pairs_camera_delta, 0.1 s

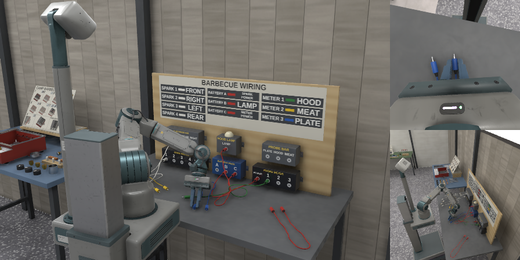R -1 319 1688, -14 95 -27, -96 -7 25, 14. Camera 773, -2 -96 -27

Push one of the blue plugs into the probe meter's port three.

position x=+0 y=+0 z=+0 grip=-14
